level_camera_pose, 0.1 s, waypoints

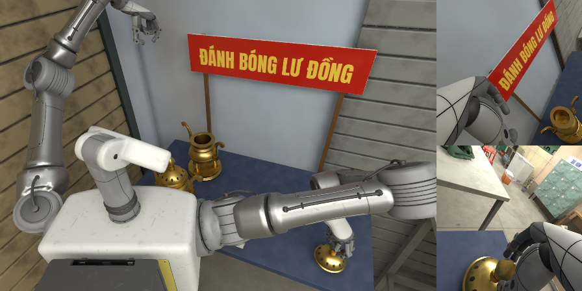R 378 846 495, 0 100 0, 37 0 -93, 40, tips 14 23 134, 26 79 135, 7 79 135, -11 44 71. L -269 299 999, 0 100 0, -80 -1 -60, 15, tips 16 -28 122, 18 -73 123, 7 -47 80, -11 -43 71. Base. Camera 944, -2 62 78, 100 3 0
R595711374500600500537500407040t500500500i500500500m500500500r500500500 L433575500500600500420499440015t500500500i500500500m500500500r500500500 B500500500

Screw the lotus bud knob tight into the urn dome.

R594711374500600500575500434038i500498500m500498500r500500499 L433575500500600500419500441016i500499500 B501501500
